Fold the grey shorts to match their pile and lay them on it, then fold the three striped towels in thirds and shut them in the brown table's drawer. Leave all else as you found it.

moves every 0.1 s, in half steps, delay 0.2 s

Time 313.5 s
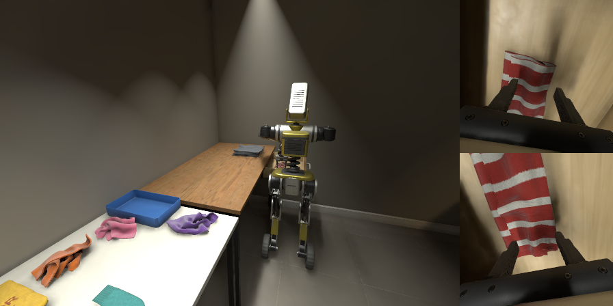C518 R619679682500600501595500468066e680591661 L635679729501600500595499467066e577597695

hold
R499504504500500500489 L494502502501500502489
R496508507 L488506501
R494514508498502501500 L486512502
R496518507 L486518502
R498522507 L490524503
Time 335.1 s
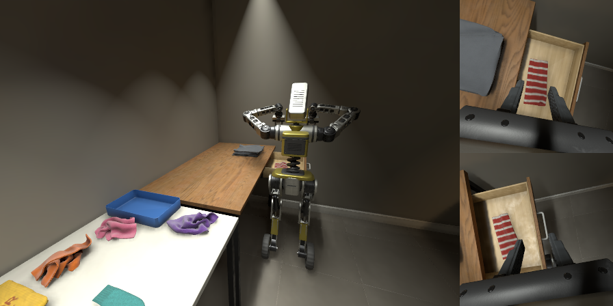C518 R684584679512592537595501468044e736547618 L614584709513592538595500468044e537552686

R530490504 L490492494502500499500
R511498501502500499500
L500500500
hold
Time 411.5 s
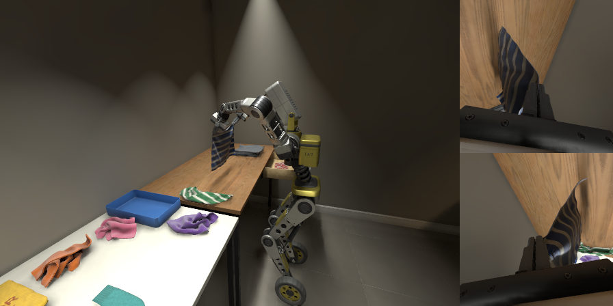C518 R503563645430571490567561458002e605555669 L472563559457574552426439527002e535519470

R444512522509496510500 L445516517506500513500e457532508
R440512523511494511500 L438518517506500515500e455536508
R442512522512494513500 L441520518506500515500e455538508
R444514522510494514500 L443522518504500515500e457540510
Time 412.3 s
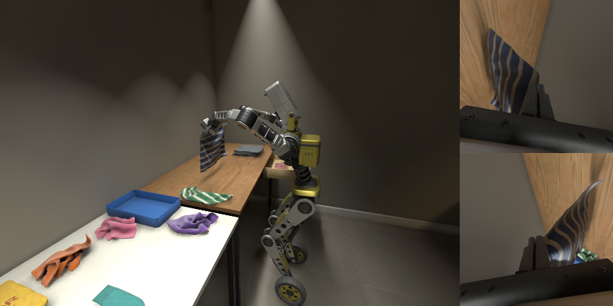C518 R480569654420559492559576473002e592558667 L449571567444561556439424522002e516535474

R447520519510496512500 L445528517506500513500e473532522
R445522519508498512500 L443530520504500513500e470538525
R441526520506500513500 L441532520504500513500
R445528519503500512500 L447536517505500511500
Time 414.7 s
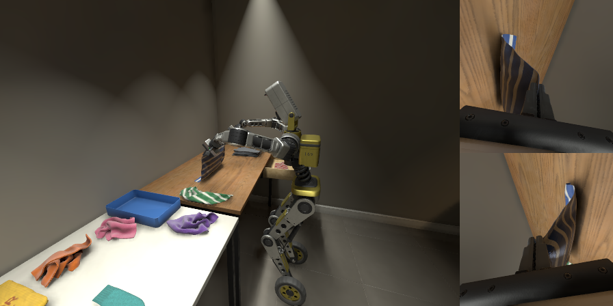C518 R485598653422562491563575477002e598568671 L452603565446563556437426522002e508552469

hold
hold
hold
hold
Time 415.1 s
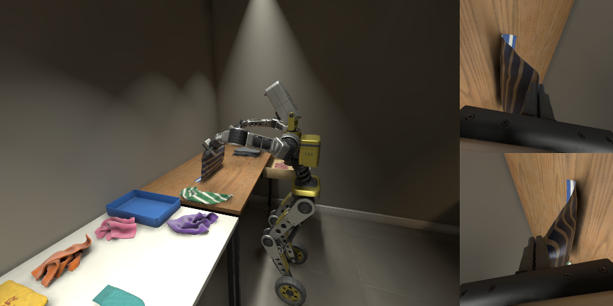C518 R485598653422562491562575477002e598568671 L452603565446563556437426522002e508552469

hold
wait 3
R512508497499500498500 L511508495
R525518491499500496500 L523516492499500498500
R538528487499500496500 L536524488497500497500
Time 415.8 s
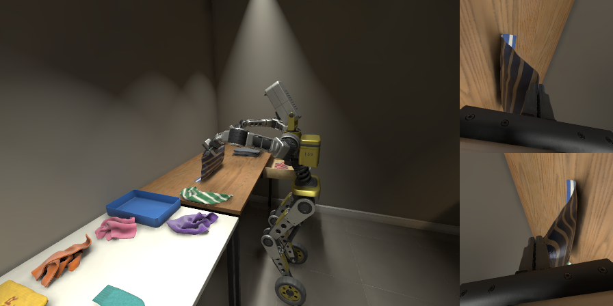C518 R486598653423563491563574477002e599568671 L453604565446563556437426522002e508553469

R548536485498500494500 L545532483496500495500
R553542481498500494500 L549536482e507510479
R553544481498500494500 L547536483499500496500
R552544484498500494500 L548536485498502494500
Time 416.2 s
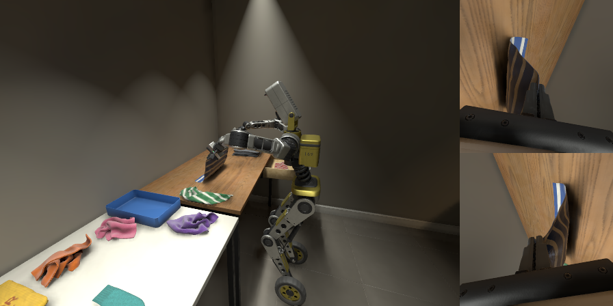C518 R494604650424565491565572476002e604569672 L461609562447565555435428523002e509555466

R550544484498500494500 L546540485498502494500
R547544483498498494500 L543542484496500495500
R547546483498498494500 L543540484496500495500
R547546483498500494500 L544542486498500494500
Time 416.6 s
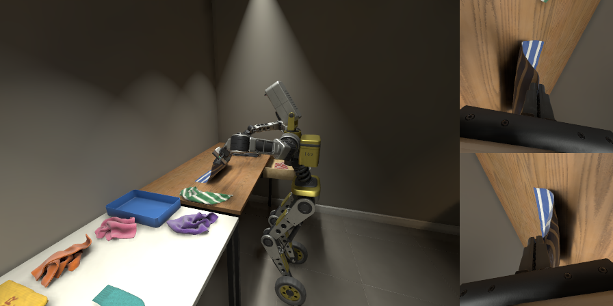C518 R505614646427567490568570476002e613573673 L471618558450567555433430524002e510558461

R547546483498500494500 L544544486498500494500
R548548485496500495500 L544544486498500494500
R548548485496500495500 L543542484498500492500e503534489
R547548483498500492500 L543542484496500493500
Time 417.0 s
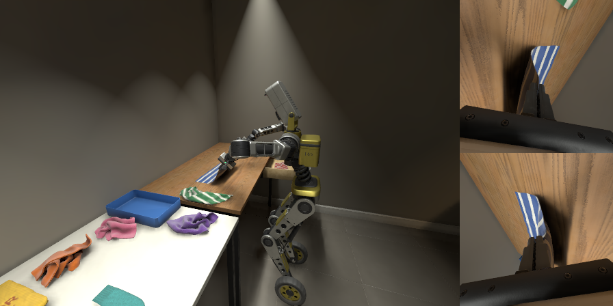C518 R517626642430570489570566475002e622577673 L482628555453570554430433525002e511565458

R545548483498500492500 L543544484496500493500
R546550485498500492500 L546544485498500492500
R548550485497500490500 L548544485498500492500e505536486
R547546483497500490500 L547544483497500490500e506538490
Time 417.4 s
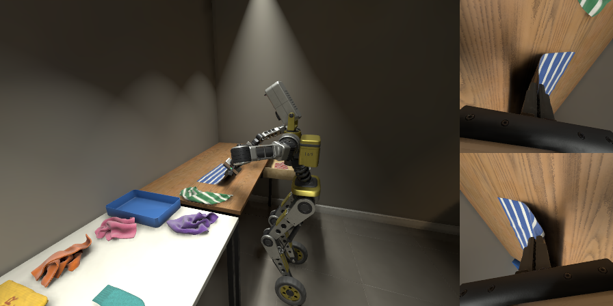C518 R527636638433574488574562474002e628579672 L492638551457574552426438527002e511572455

R549544482497500490500 L547542483497500490500e502528493
R552542484495500489500 L552538484495500489500
R553538481494500487500 L553532481494500487500
R545528483496500487500 L545524483497500488500
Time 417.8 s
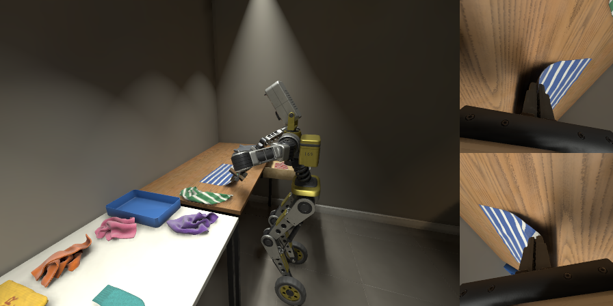C518 R536645634438577486578557472002e632580672 L501646548461577550423443528002e512577454

R534520488497500490500 L534516488497500490500e508520492
R519510493 L517508495
L506502498
hold
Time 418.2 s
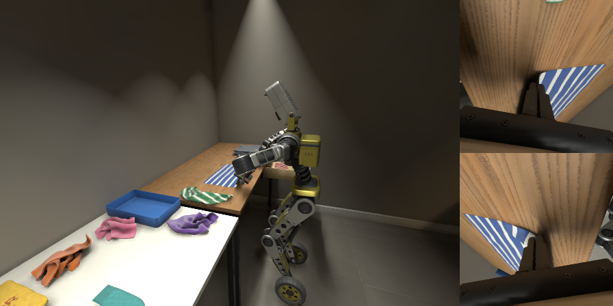C518 R545651631444581484581550471002e636580670 L510651545467581548419450529002e513582452

hold
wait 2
R500500500500500500513 L500500500500500500513
hold
hold
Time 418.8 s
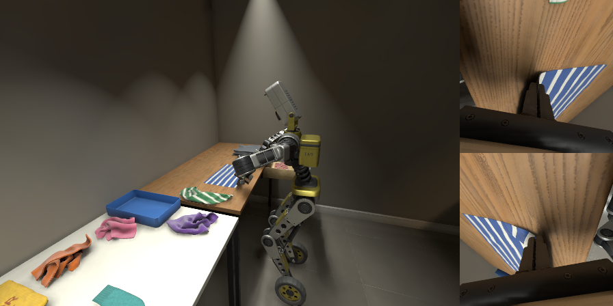C518 R545651631444581484582550471006e636580670 L510651545467581548419450529002e513582452

hold
hold
hold
R509500510499500498500 L499500488
R522500521 L499500473499500498500
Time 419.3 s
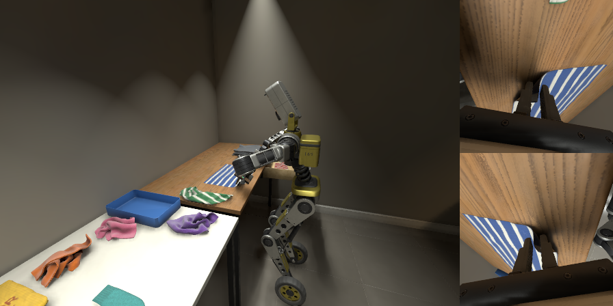C518 R545651631444581484582550471015e636580670 L510651545467581548419450529015e513582452

R534496532498500494500 L497496457498500492500
R540492539497500488500 L492492448497500488500
R530482533494500487500 L491482459496500487500
R514472519494500485500 L492472479494500485500
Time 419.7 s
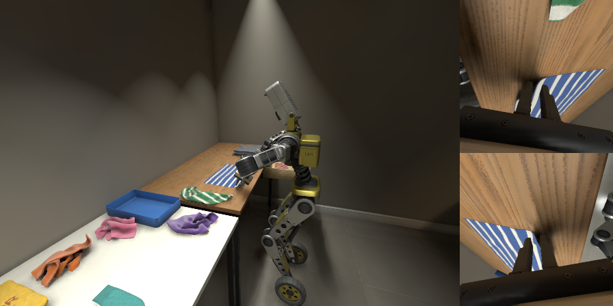C518 R550650635446583483583548470015e642579668 L509650539469583547417452530015e518580446

R494460510495500483500 L485460500494500485500
R478450504495500483500 L478450510493500483500
R469446502493500483500 L473446516493500483500
R466446503494500485500 L474444520495500483500
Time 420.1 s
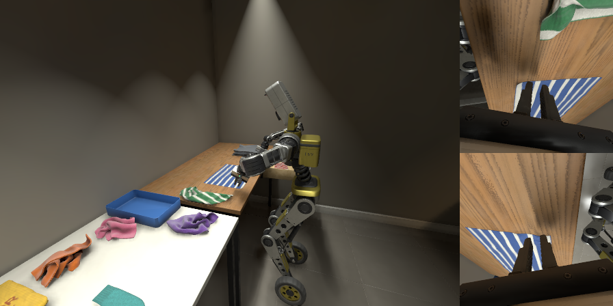C518 R553644640456587480587537468015e646579667 L507644534478587544413462531015e524576441

R465448499496500487500 L477448521496500485500e478466525
R468452496497500488500 L477452523497500488500
R467456493497500490500 L478456527495500491500
R464456489497500490500 L479458531495500491500
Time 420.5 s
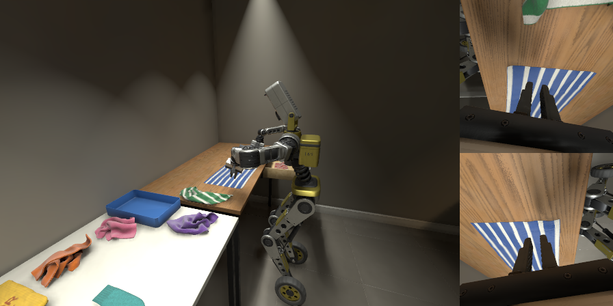C518 R545631641467591476591524467015e632577672 L501631539490591540409476533015e518568447

R461458486495500491500e441474504 L480458534497500488500
R462460482495500491500 L480460539497498488500
R461460478497500490500 L481460543497500490500
R458464476497500490500 L483464544498500492500
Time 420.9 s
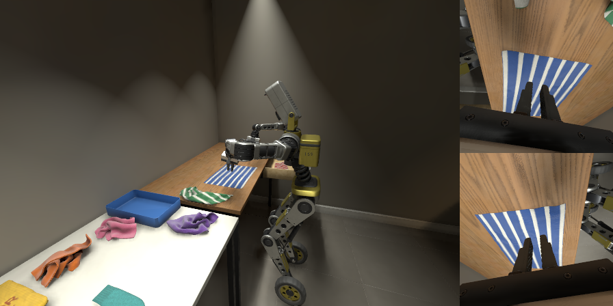C518 R537621638474593473593516466015e619573673 L496621546498593537407484533015e512562456

R465472479498500492500 L485472535498500492500
R475480484498500494500 L489480526498500494500
R488488493 L495490514
L499496504
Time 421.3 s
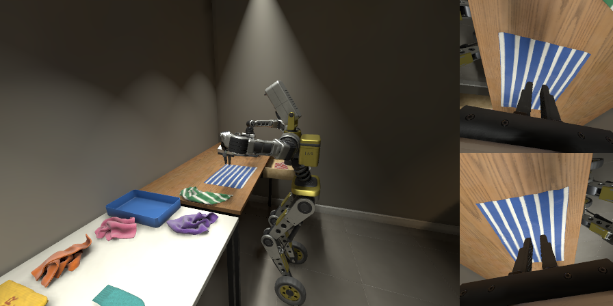C518 R530615634480594471594510466015e609570673 L493615553503593535406490534015e508559464

R500500500
hold
hold
hold
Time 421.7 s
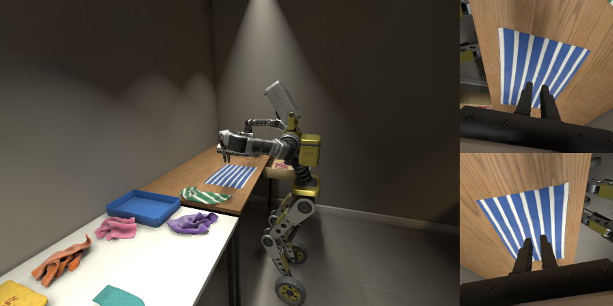C518 R528613633481594471594509466015e606569672 L492613555504594535406491534015e508559466

hold
R502502501
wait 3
B500500496
B502500485
B503500469
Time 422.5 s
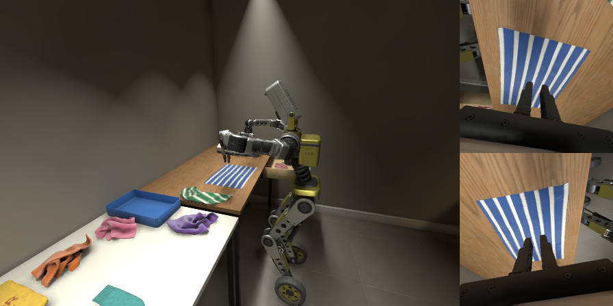C518 R528614633481594471594509466015e607569672 L492613555504593535406491534015e508559466

L499500504 B505500454
R501500502 L501500504 B506500442
R501500502 B507499435
B507499432
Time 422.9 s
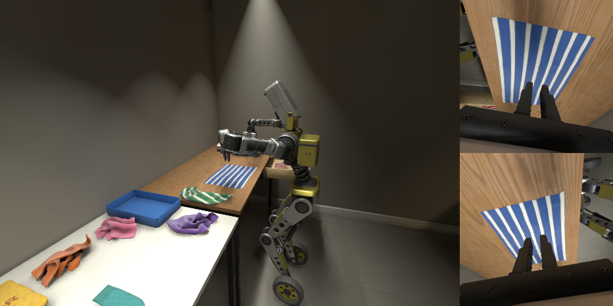C518 R535614640478594473591509458015e617569672 L493613566507593535409491542015e500559475

B507500433
R502500499 L500500500 B506500438
B505500447
R500500500 B504500460
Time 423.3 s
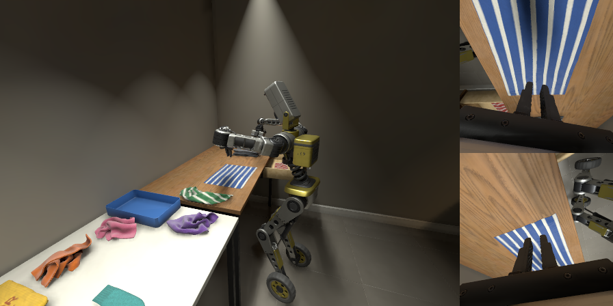C518 R554614654473594478580509441015e640569669 L497613590514594533420491559015e486559500

R498500499 B503500475
hold
R498500499 L499500496
hold
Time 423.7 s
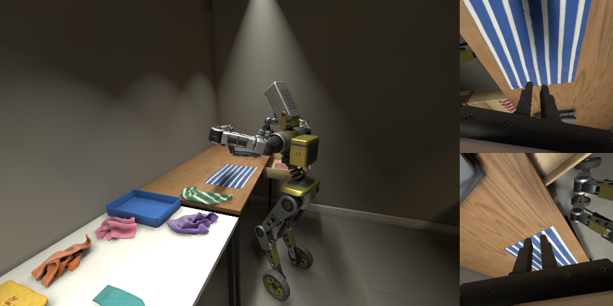C518 R567614660471594481572509431015e655569664 L502614604518594530428491569015e480559516

hold
hold
R494502493502492499518 L497500503498492501518
R489502484503484497500 L493500506496484499500
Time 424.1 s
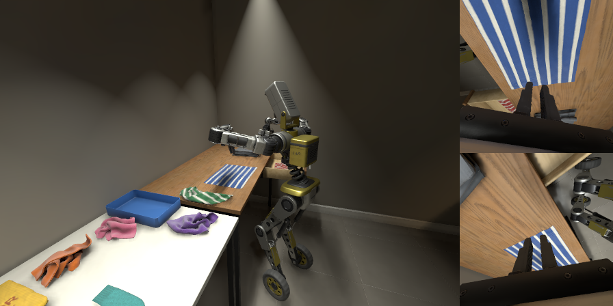C518 R567614660471594481572509431015e654569664 L502614604518594531428491569015e480559516

R483504478503476497500 L488502510496476499500
R479506470505470496500 L487504512494470500500
R476506467507468496500 L485504514491466498500
R476508467507466496500 L485506514491466498500
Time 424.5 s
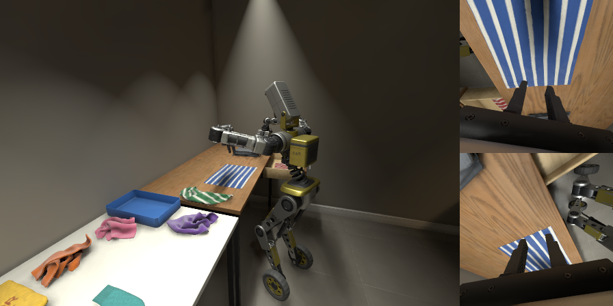C518 R564614657475595480581509442033e648569666 L500614605514594530419493558033e480557519

R477510469505466495500 L485506514494466500500
R479510468505466495500 L485506513494466500500
R478510467505468496500 L487508512491466498500
R480512466507468496500 L485510513491466498500
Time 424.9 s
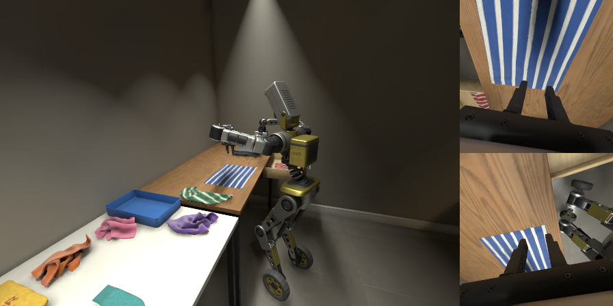C518 R559616650484596479593508465033e638568667 L497615609507596527407497536033e481556523

R481512468507466496500 L485510514494466500500e507488525
R481512468505466496500 L485510513494466500500e509484525
R483514467505466496500 L487510512491466498500e507492527
R483514467507468496500e455494494 L487512512491466498500
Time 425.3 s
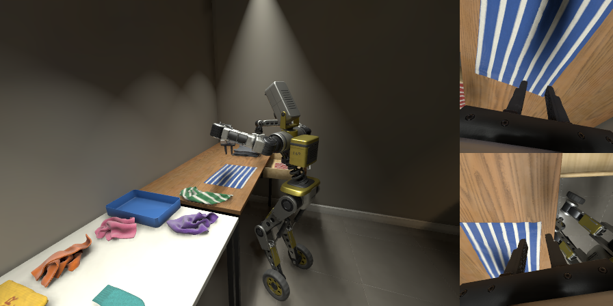C518 R555619643492598480599506487033e630568667 L495617611502597523401499514033e482554528

R483514467507468494500e450492491 L487512512494466500500
R484514465505468495500e452498491 L487512512494466500500
R484516465506466498500e458502491 L487514512493466498500
R485516467504466501500e462502490 L487514512493466498500
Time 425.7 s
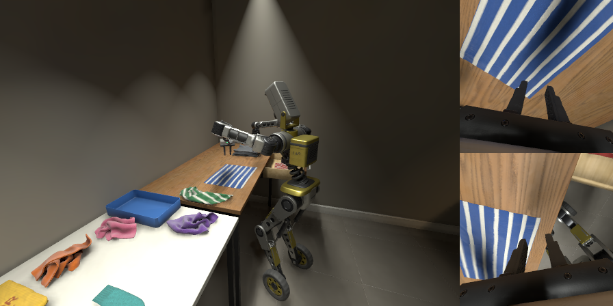C518 R551622636500599484599502513033e620567666 L492619614498598517401500487033e484553534

R484516465504466501500 L487516512495466497500
R484518465505466503500 L487518514495466497500
R484520465503466503500 L485520514497466497500
R484520465504466505500 L487522514497466497500
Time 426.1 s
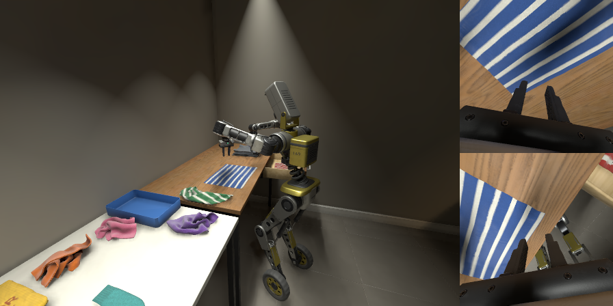C518 R547625628504599488593501538033e611567664 L489622617496599512408501462033e485553540

R484522465504466505500 L487524512497466497500
R484524465503466503500 L487526512497466497500
R484526465503466503500 L487528514497466497500
R484526463505466503500 L487530514495468497500
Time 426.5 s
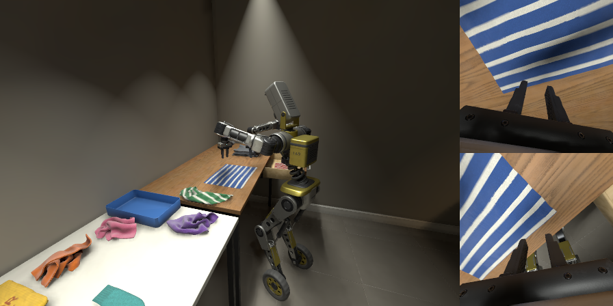C518 R543630621504600492579502561033e603569662 L486627620496600508421502439033e486556545

R485526463505466505500 L487532512495466497500
R484526463504466505500 L487532512497466497500
R485528463503466503500 L487534514497466497500
R486528464503468503500 L487534514497468497500
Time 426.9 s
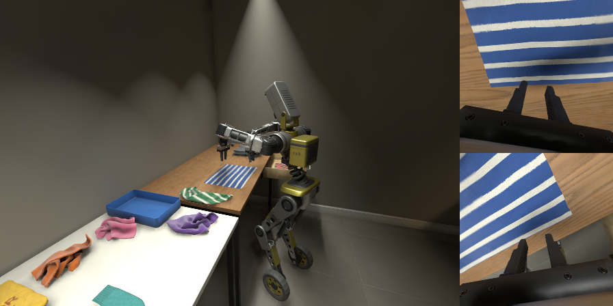C518 R540635613503600497561501579033e595572658 L483634623497600503439501421033e488560551

R488522472503472503500 L491528511497474497500
R492516479503480503500 L493520506498480499500
R497510488501490502500 L497510503
L499502502500498500500
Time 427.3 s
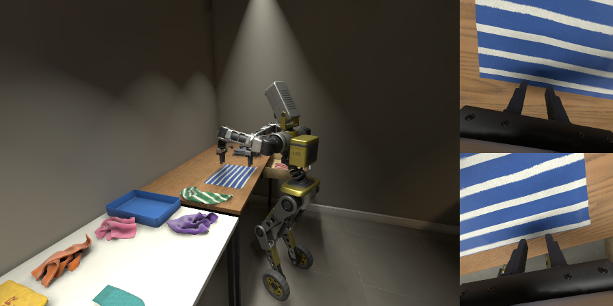C518 R537641605501600500540500592033e589575654 L480641625500600501460500409033e490566556

hold
hold
R500506500 L500508500
R498516501 L498516501
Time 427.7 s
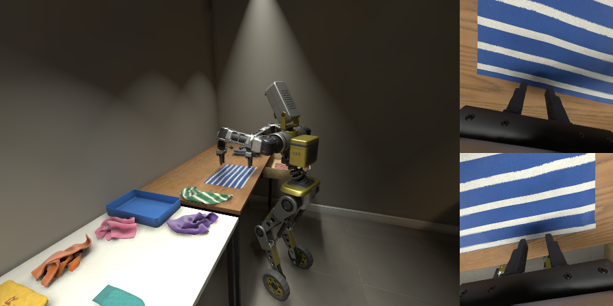C518 R536642604500600500536500593033e588575653 L480642626500600500464500407033e491567557

R499528502 L497528503
R499534502500502500500 L497534505
R498536501 L499538504500502500500
R498534501 L497536505
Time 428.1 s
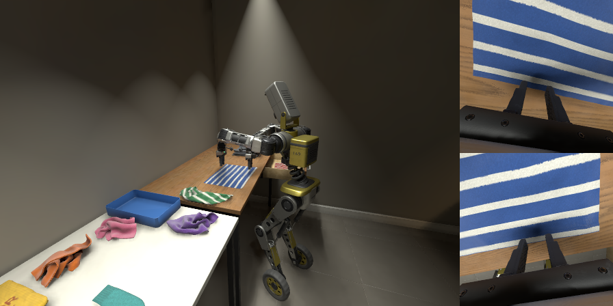C518 R536647604500600500536500593033e588577653 L479647626500600500464500407033e491569558

R498528501500502500500 L497530503
R501522502 L499520502
L500510500
R500502500 L500504500
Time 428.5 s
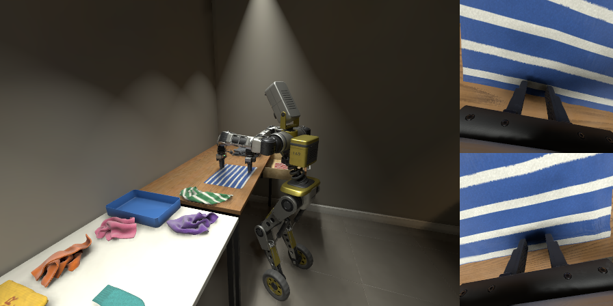C518 R536654604500600500537500593033e587581652 L479654627500600500463500407033e492574560

hold
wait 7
R499502498 L500504500
R499506498
R500508500 L500506500
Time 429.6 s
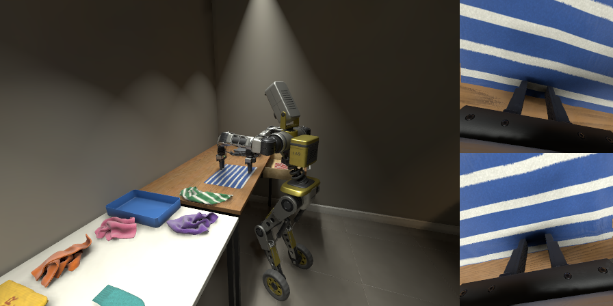C518 R536654604500600500538500593033e587582652 L479655627500600500463500407033e492575561

R500508500 L500504500
R500506500 L500504500
R500506500
hold
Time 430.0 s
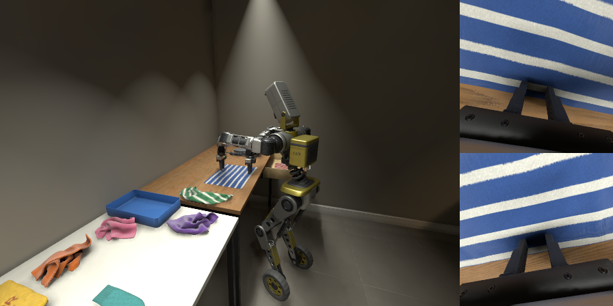C518 R536656604500600500538500593033e587583652 L479655627500600500463500407033e492575561

hold
L500504500
hold
L500506500
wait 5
R500506500500500500490 L500506500500500500490
R500506500500500500490 L500506500500500500490
R500506500500500500490 L500506500499500498490
R500506500500500500490 L499506498499500498490
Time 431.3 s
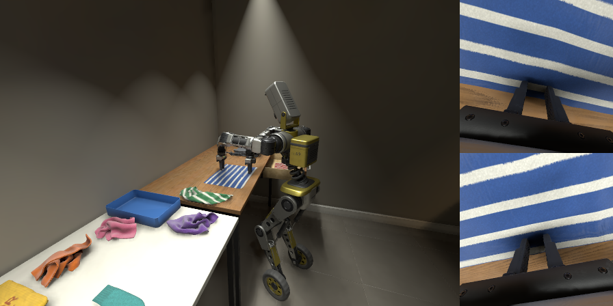C518 R536656604500600500538500593023e587583652 L479655627500600500463500407023e492575561

R500506500500500500490 L499506498500500500490
R500506500500500500490 L500506500500500500493
L500506500500500500494
R501506502500500500493 L500506500500500500495
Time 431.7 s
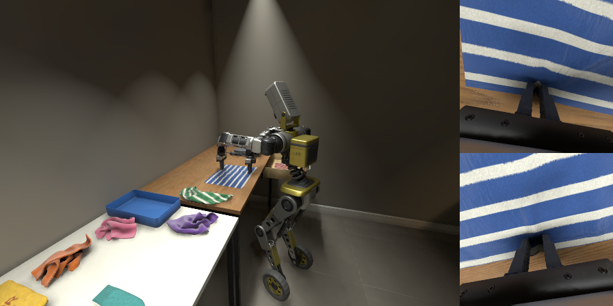C518 R536656604500600500538500593014e587583652 L479655627500600501463500407003e492575561

R501506502500500500493
R500506500500500500495
hold
hold
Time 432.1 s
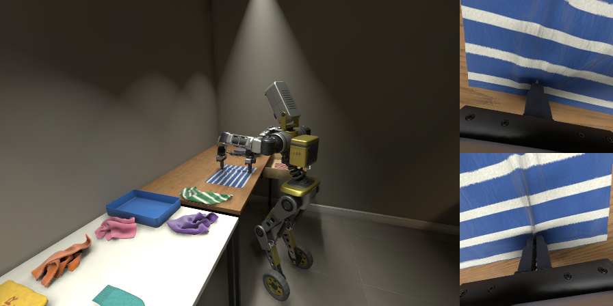C518 R536656604500600500538500593002e587583652 L479655627500600501463500407000e492575561

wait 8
R500500500 L500500500
R501492502 L500492500499502498500
R501482502 L500482500
R500472500499498498500 L500472500
R500468500 L502470499498500501500
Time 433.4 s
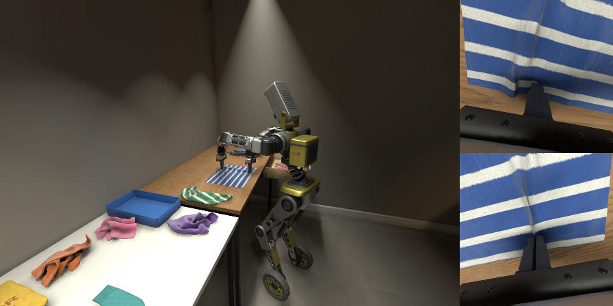C518 R536654604500600500538500593002e587582652 L479654627500600500462500407000e492575560

R501470502 L500470500
R502476499 L501476502
R502484499 L500484500
R500492500 L500492500
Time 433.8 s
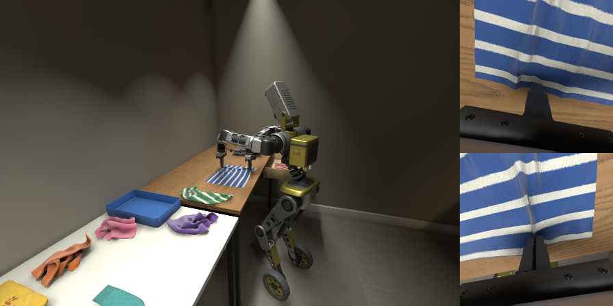C518 R536647604501600500537500593002e587578653 L479647627500600500462500407000e491571560

hold
L500500500
hold
L500502500500500500540
L502506499500500500540
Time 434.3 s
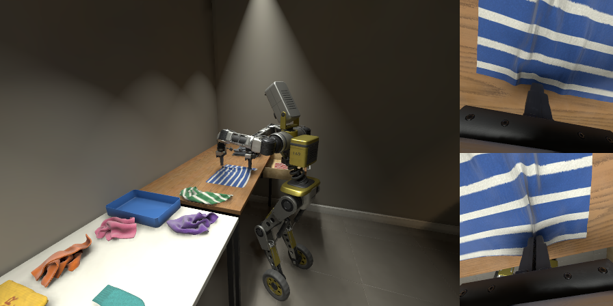C518 R536646604501600500537500593002e587578653 L479646627500600500462500407000e491570560

L502512499500502500528
L502518499
L502522501500504500500
L502526501
